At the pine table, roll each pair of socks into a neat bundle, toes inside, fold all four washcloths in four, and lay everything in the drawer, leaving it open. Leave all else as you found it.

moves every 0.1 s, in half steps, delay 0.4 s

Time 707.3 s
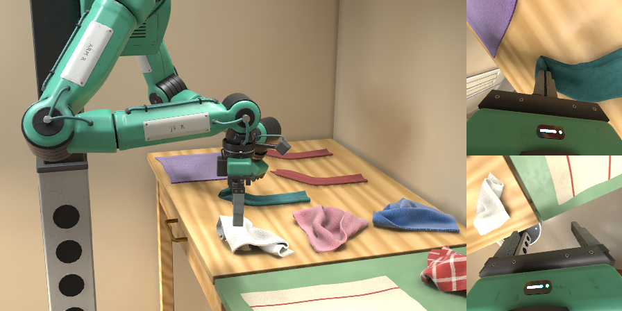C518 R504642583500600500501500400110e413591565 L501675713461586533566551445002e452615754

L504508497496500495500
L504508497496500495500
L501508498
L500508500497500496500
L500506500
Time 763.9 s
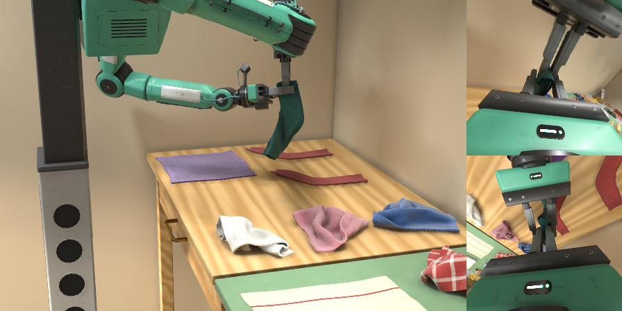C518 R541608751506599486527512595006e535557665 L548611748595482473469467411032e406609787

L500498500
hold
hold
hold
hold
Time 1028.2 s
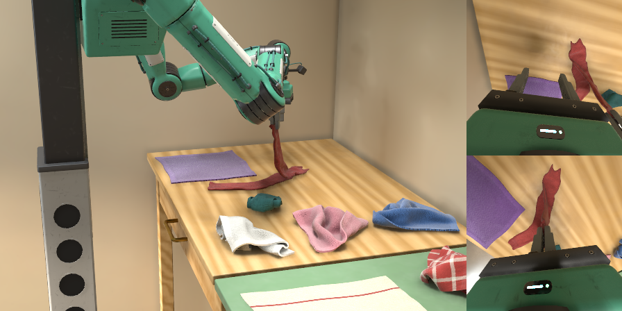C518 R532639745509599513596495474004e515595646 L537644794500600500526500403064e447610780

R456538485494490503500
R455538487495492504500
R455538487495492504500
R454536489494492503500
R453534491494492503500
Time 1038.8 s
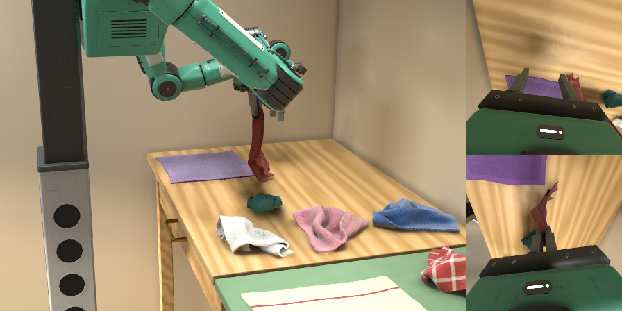C518 R521623738514599506584485553006e527584644 L537644794500600500526500403064e447610780

R539450503488476493500
R539450503488476493500
R539452503489478494500e535430516
R540452501489478494500e535422514
R540452501488476493500
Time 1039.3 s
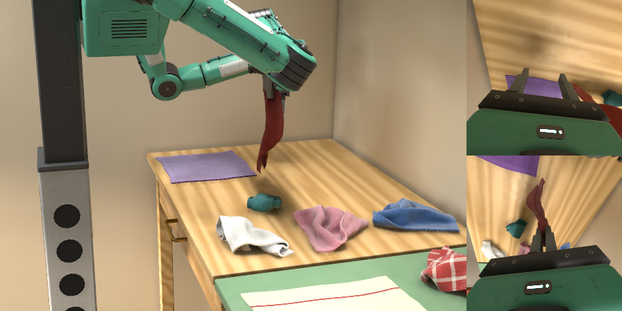C518 R532610740519598502569485571006e535572648 L537644794500600500526500403064e447610780

R539452503488476493500
R539452503489476492500e522428514
R542452502490476493500e523422508
R543452500489478494500
R543454500488478493500
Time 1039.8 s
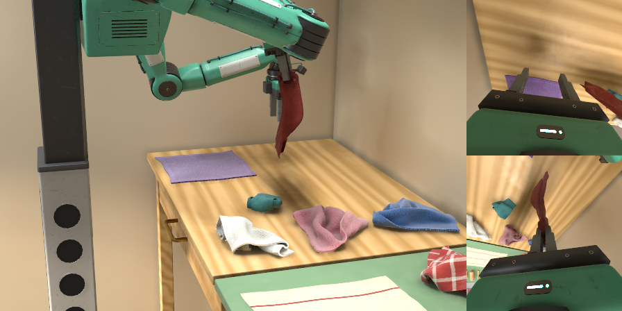C518 R543598741525597495551491585006e542555652 L537644794500600500526500403064e447610780

R540454501488476493500
R538456500489478494500
R525472500493486496500
hold
hold
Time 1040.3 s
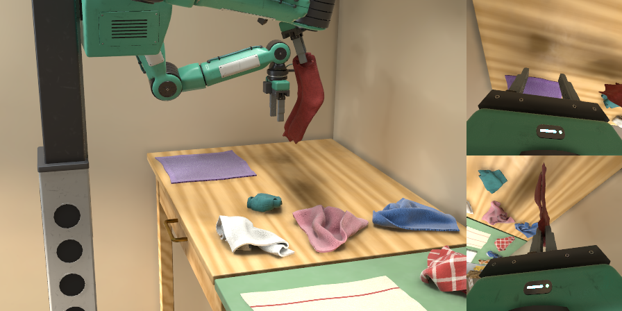C518 R555586742533594491531498595006e546539654 L537644794500600500526500403064e447610780

R497498496
hold
hold
R497498496
hold
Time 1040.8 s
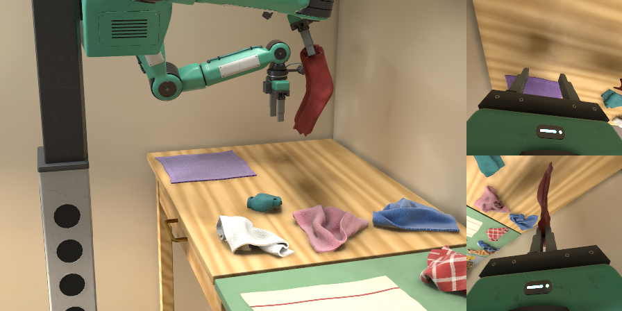C518 R558582743536593490525501597006e546536655 L537644794500600500526500403064e447610780

hold
R497498496 L490504515511472501500
L480512533520444504500
L473512538528434503500
L471508537531436501500
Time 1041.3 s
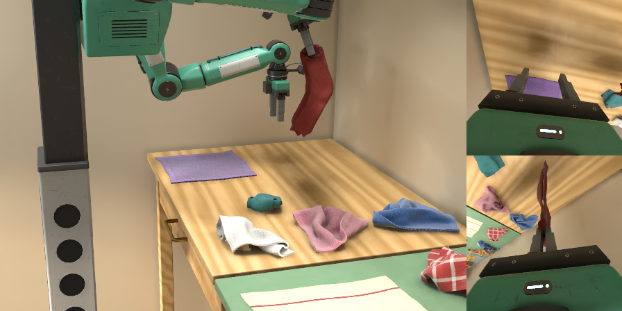C518 R558582743536593490525501597006e546536655 L537644794500600500526500403064e447610780

L469506533535438498500
L468502531538440493500
L468496526543444487500
L468490522545448483500
L471484516547454475500
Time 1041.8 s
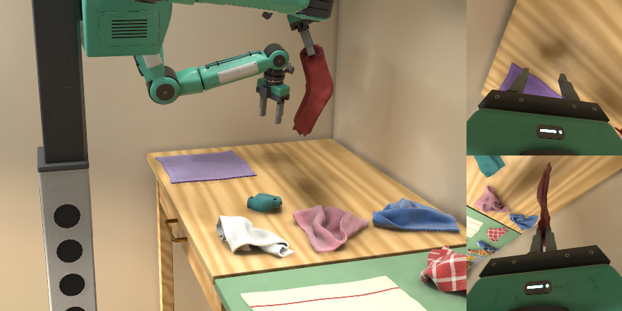C518 R558582742536593490525501597006e546536655 L530647804492597523573522435064e445613774

L475478514546458468500
L479470505547464459500
L486466497543472453500
L490462488538480445500
L496460478532488440500e437508478
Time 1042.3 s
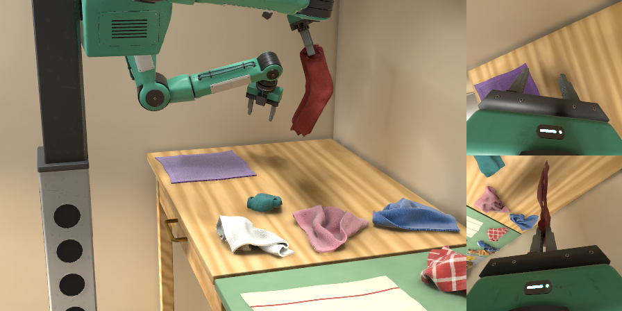C518 R558582742536593490525501597006e546536655 L523645810491582557597521486064e436616767

L504462463521498434500e431506481
L510464456510508430500e428502482
L517470443495514432500e427500484
L519474435485520435500e431496486
L518480428473522440500e436494489
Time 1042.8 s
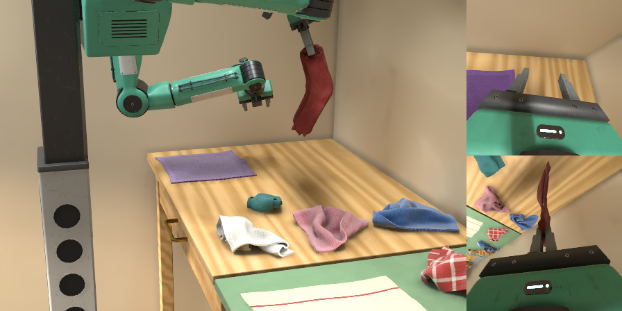C518 R558582742536593490525501597006e546536655 L522635806517558579595470502064e420619759

L518482423462522444500e441492491
L516482423455520449500e450490492
L513482428449518455500e459492492
L512484431442514460500e468494492
L510484435439508465500e476494494
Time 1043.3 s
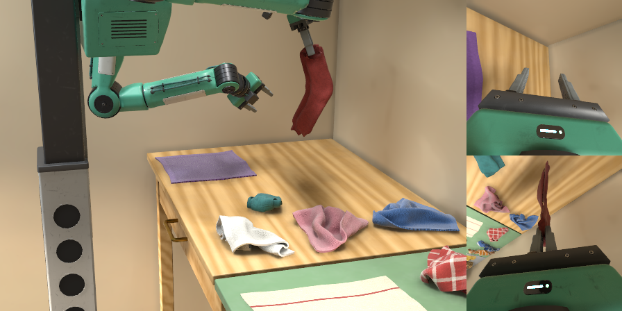C518 R558582742536593490525501597006e546536655 L527629788560548563562422500064e401618755

L506484442436504471500e485496494
L504486450440500477500e490498493
L503490468461500488500e498500495
L501494489487500495500e503500499
L499498497
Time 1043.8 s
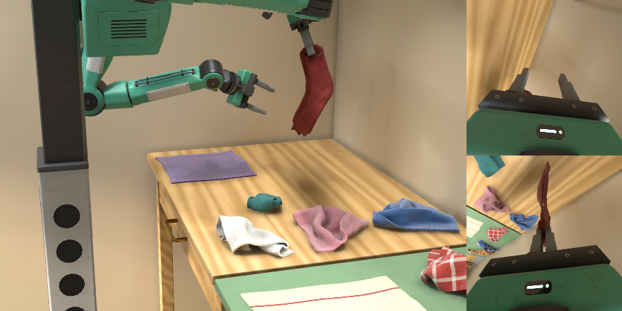C518 R558582742536593490525501597006e546536655 L530626772582547534535413536064e393616752

hold
hold
hold
hold
L504500493489500499500
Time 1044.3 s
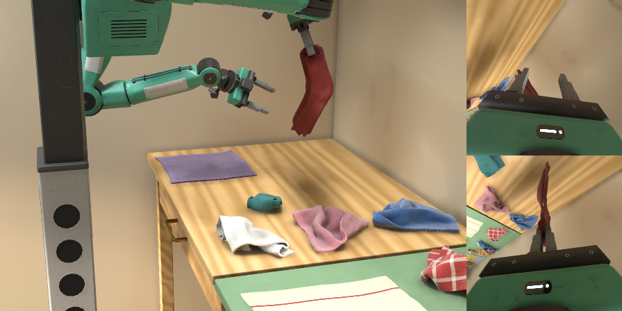C518 R558582742536593490525501597006e546536655 L531624767586546523527422556064e392616751

L508502489479502498503
L510502485477502497500
L510502485476500499500
L510502485476500499500
L510502485475500500500
L510504485475500500500e518504514
L510504485477500501500e518504514
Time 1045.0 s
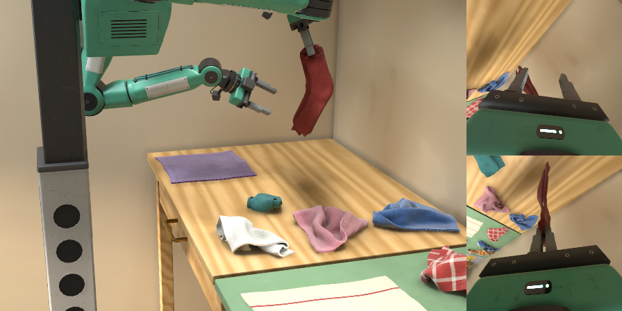C518 R558582743536593490525501597006e546536655 L533625765587548516527430566067e394616752

L510506485476500503500e519504510
L511504483476500503500e520502509
L511504483475500505500
L509506482477500506503
L509506482477500506500
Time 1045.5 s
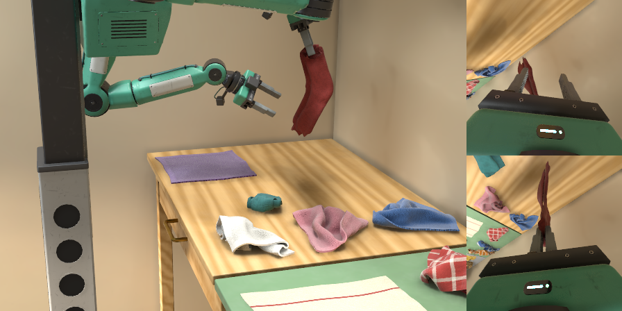C518 R558582742536593490525501597006e546536655 L536627761586550505527447581067e397617754

L510504481477502506500
L511504479476502507500
L509504478477502508500
L509504478477502508500
L510502476477502508500
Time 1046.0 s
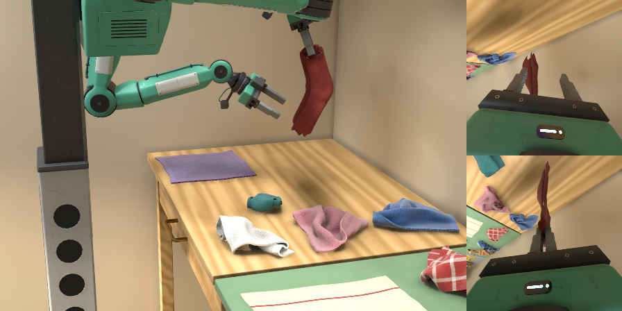C518 R558582742536593490525501597006e546536655 L539629757584554493528468591070e402618755

L509502475477502508500
L510502476479502509500
L517508480486502506500e528502506
L526518485
L528522485
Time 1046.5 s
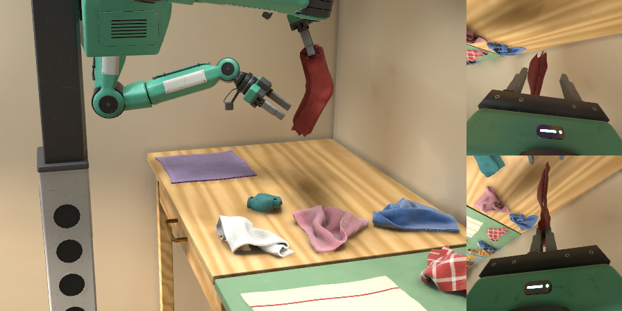C518 R558582742536593490525501597006e546536655 L542630753580557480531489594070e407619756

L529520488
L526518489
L524516488
L519514490
L514510491
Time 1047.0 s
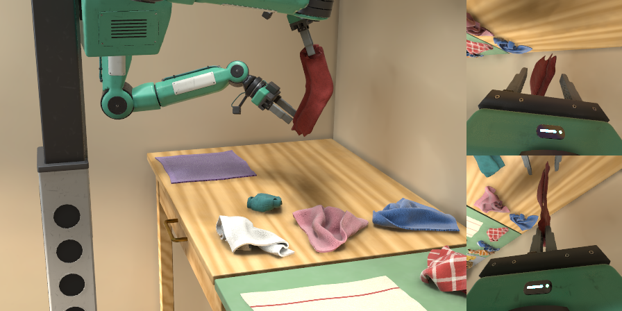C518 R558582743536593490525501597006e546536655 L549634748577558473532501595070e415620754

L507504495
hold
hold
hold
L498500499500500500492
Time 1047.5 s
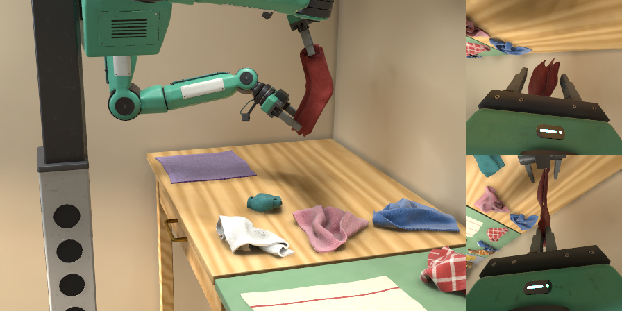C518 R558582742536593490525501597006e546536655 L554638746577558473532501595070e419620753

hold
hold
L497496496500500500492
hold
L499498497500500500496
L498498499501500498492
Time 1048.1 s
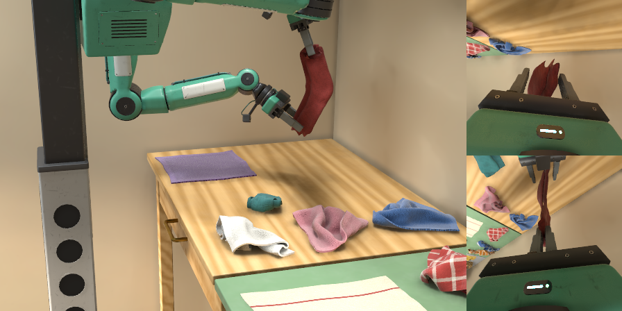C518 R558582742536593490525501597006e546536655 L555639746577558473532501595062e420620753

L498498499501500498492
L498498499502500501492
L499498497502500501492
L499498497500500500492
hold
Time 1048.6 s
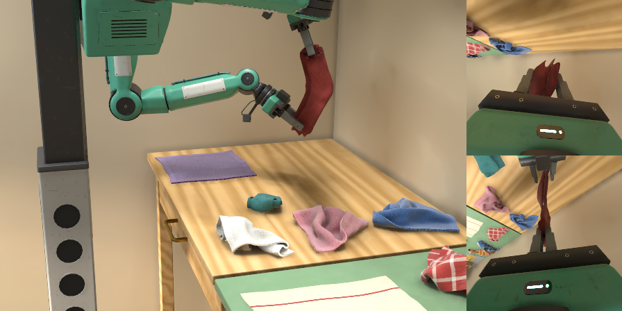C518 R558582742536593490525501597006e546536655 L555639746578557473532500595042e419620753

hold
L496498498500500500492
hold
hold
L499498497500500500492
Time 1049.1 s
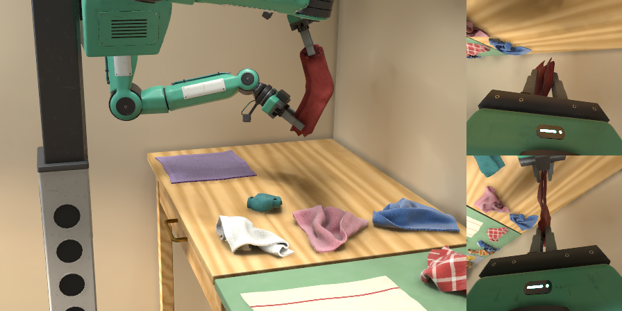C518 R558582742536593490525501597006e546536655 L555639746577558473532500595030e420620753

hold
L499498497500500500494
hold
L498498499500500500497
hold
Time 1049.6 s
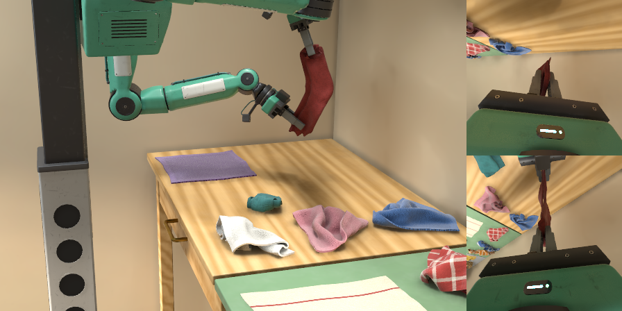C518 R558582742536593490525501597006e546536655 L555639746577558473532500595014e420620753

hold
hold
hold
hold
hold
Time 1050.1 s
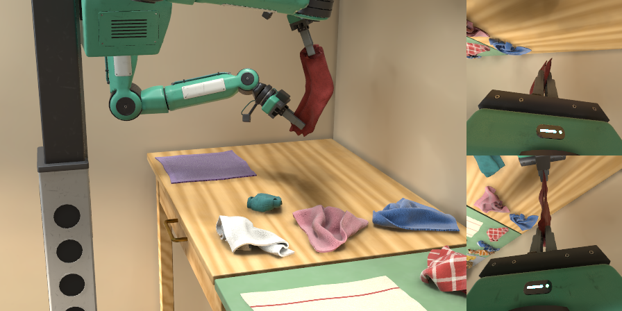C518 R558582742536593490525501597006e546536655 L555639746577558473532501595004e420620753

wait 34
R496498498 L497498496508504489500
R494500499501498503500 L497498494517510480500
R493502501 L494498494521512477500
R493502501501498503500 L494496494519512476500e481496535
R493500501 L494498494518510478500e482494538
R493500501501500503500 L496498495520510479500e486494535
R493500501503498504500 L497498494521510477500
R493502501 L495498493521510477500
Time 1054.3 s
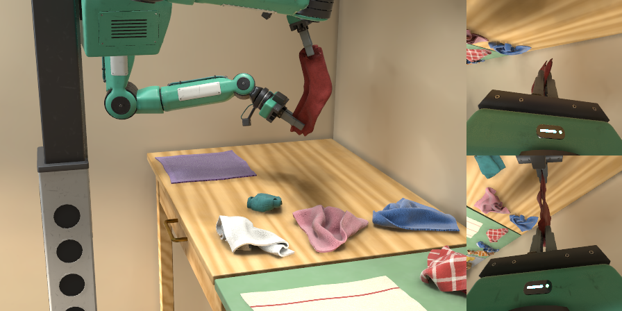C518 R557583743534594491524501597006e546536655 L554639745583549474538482591004e415619757

R494502499501498503500 L495496493521508477500
R493502501501500503500 L494496494521506477500
R493500501501500503500 L494498494523506478500
R493500501501498503500 L494500494523506478500
R494500499501498503500 L497498494523506478500
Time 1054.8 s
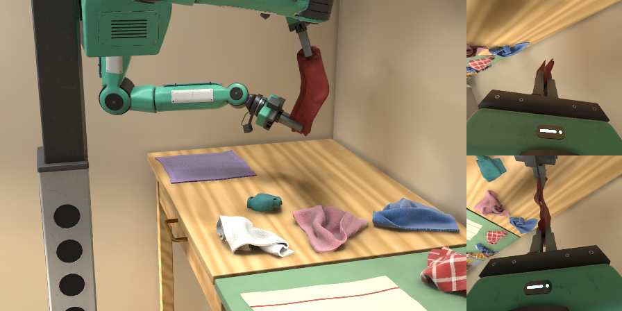C518 R556584744532595492523500597006e546537655 L553639744590536475540457581004e411617766

R494502499 L497498494523504478500
R493502501501498503500 L495498493523504478500
R493502501503498504500 L495498493526502477500
R493500501 L497496494525502479500
R494500499501500503500 L495498493525502479500
